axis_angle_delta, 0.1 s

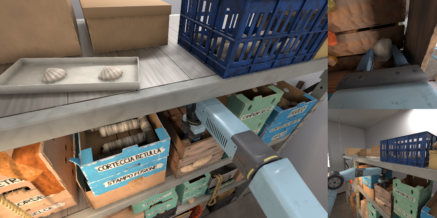R 629 381 1255, 0 0 -100, -67 -74 0, 54. Camera 143 339 1836, 71 25 -66, 37 -93 4

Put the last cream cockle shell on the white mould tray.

position: 0.0 0.2 -0.1; rotation: -0.06 0.11 -0.99 2.3; gripper: 5.3
